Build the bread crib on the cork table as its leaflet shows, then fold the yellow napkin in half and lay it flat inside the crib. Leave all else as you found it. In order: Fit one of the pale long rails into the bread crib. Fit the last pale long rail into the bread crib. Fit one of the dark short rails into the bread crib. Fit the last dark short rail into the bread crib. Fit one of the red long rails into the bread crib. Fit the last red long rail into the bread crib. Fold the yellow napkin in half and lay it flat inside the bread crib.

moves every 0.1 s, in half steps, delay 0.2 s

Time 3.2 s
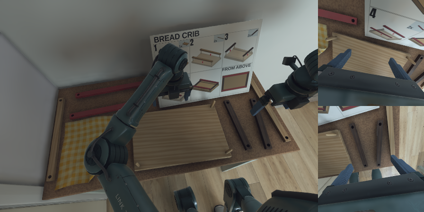C562 R591626317500600500598500519110e664583305 L507634331500600500598500520110e465605275

R507508508500500500460
R515518519500500500460
R529532535500500500460
R539540548500498500460
R546542558500498500460
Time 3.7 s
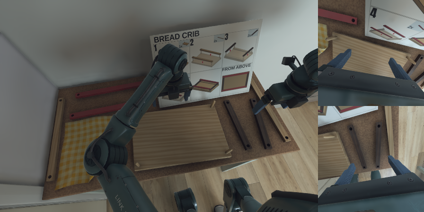C562 R596631323500600500598500519082e667585303 L507634332500600500598500520110e465605275

R551540565500500500460
R556538571500500500463
R554538567
R539550548
R521562526
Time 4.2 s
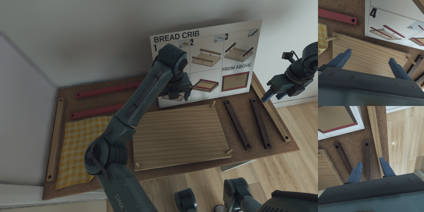C562 R609641339499600500598501520042e672590299 L507634332500600500598500520110e465605275

R509554512
R502538504
R498518499
R498504499
hold
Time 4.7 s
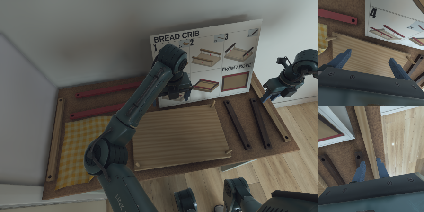C562 R612653343499600500598501520032e672594299 L507634332500600500598500520110e465605275

hold
R503508502501498498500 L483502502499500502460e489488494
R508518506 L462504506499500502460e477476487
R506528505 L436506509500500503460e465462480
R504530501 L413508509499500504460e458454473
R500526500 L397508507498500506460e460466467
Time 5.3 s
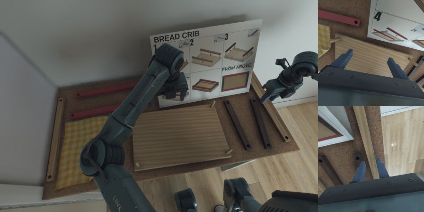C562 R612655344500600501598500520032e672595299 L502635333499600499598502519092e461600272

R500520500502500501468 L392508503500500507460e466482466
R500512500 L391508497500502507461
L390506492500502507500
L391506487500500507500
L392506483498500509500
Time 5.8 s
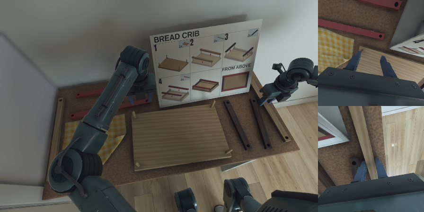C562 R613661344500600501598500520022e672597298 L473637333493600498598508519047e451595263

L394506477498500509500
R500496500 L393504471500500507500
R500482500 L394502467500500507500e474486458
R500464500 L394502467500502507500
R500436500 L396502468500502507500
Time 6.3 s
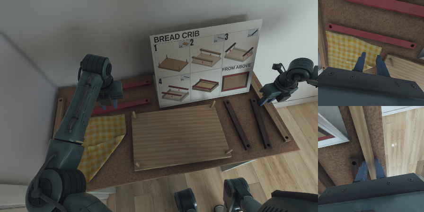C562 R613659344500600501598500520021e673596298 L440638326485599497597515518031e444593253

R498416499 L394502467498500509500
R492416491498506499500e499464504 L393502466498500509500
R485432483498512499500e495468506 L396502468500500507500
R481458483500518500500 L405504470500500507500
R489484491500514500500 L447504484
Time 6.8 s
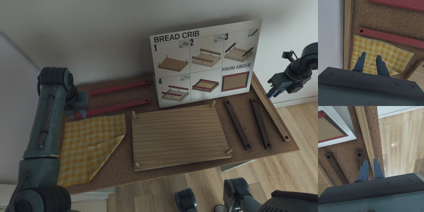C562 R611640342500600501599500516002e673589299 L411639317479598496596521517031e441591246

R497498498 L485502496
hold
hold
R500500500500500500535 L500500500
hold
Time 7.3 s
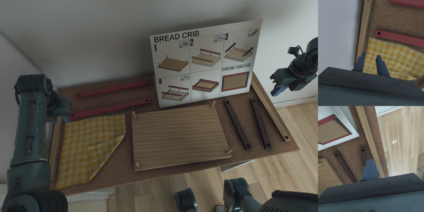C562 R609638340500600501600500510000e672588299 L404639314477597496596523517031e441591245

hold
hold
hold
hold
L500500500
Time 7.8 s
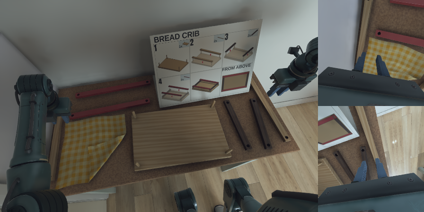C562 R609638340500600501600500510035e672588299 L404640314477597496596524517031e441591245

R505500504500496500500
R510502510500490500500
R515518514500486500500
R516540515500486500497
R510554510
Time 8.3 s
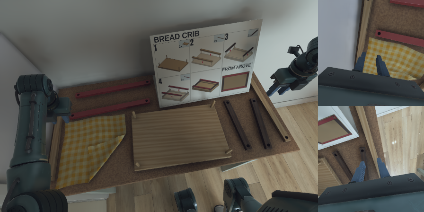C562 R611638342500600501599500515035e673589299 L404640314477597496596523517031e441591245

R503558502500496500500
R500546500
R500532500500500500500
R500516500
hold
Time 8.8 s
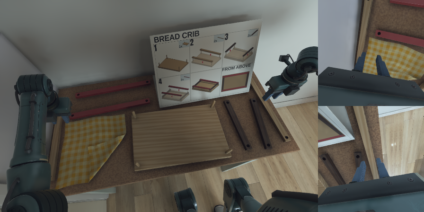C562 R613651344500600501598500520032e673593299 L404640314477597496596523517031e441591245

hold
R500510500 L486496495
R500520500 L470492490499500502500
R500526500 L449496481499500504500
R500528500 L439510478499500504500
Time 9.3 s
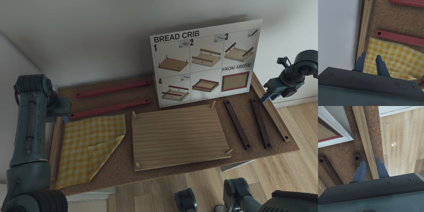C562 R613654344500600501598500520032e673594299 L402639314477597496596524517031e441591246

R500526500 L451542482499500504500
R500520500500500500468 L476566492
R500512500 L492560497
L498540499
L502520501
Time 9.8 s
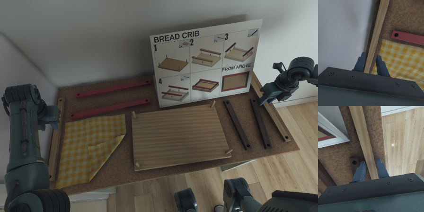C562 R613661344500600500598500520023e672597298 L391648309474596495595527517031e441594246

hold
L500500500
R500498500
R500482500
R499462502
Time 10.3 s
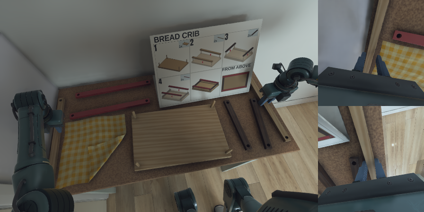C562 R613660343500600500598500520021e672597299 L391652310474596495595527517031e442595246

R499434502
R498414499
R491414488500506500500
R481430478500512500500
R472456471500522500500
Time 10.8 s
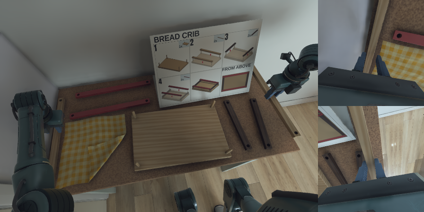C562 R612643343500600501598500518021e673591299 L391652309474596495595527517031e441595246

R464478462498532499500e491486508
R458492456500536500500
R455496450500536500500
R453500449499538502500
R455498450499538502500
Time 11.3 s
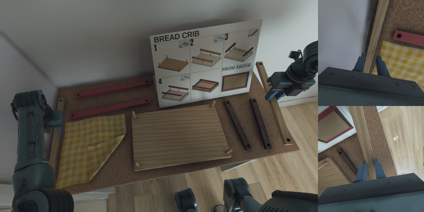C562 R602636332500600501600500490021e670588301 L391652309474596495595527517031e441595246

R455498450500536500500
R455498450500536500500
R455498450500538500500
R457498452499538502500
R455498450499536502500
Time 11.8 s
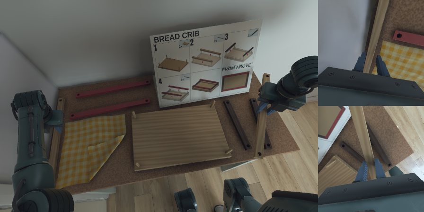C562 R588636317500600501588500453021e663588306 L391652310474596495595527517031e441595246

R453498449499536502500
R455498450500538500500
R455498450500538500500e450492519
R455498453500536500500
R454498455499536502500
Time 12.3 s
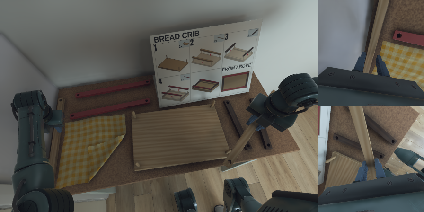C562 R577636305500600501569500428021e651588311 L391652310474596495595527517031e442595246

R452498458499538502500
R451500462500538500500
R448500465500538500500
R449500468500536500500
R448502470500536500500
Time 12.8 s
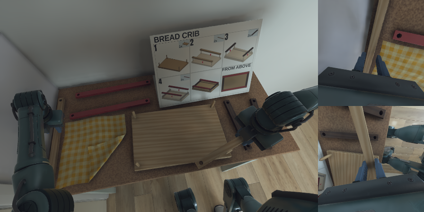C562 R562635292500600500537500407021e635587315 L391652310474596495595527517031e441595246

R445502473499534502500
R437504474499528502500
R427506474500518500500
R411508477502508501500
R399510481
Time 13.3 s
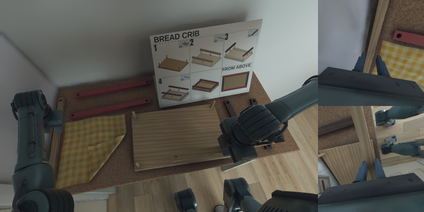C562 R546637286501600500513500401021e615588315 L391652310474596495595527517031e441595246

R397510489
R404512497
R428510502
R454506505
R478502503
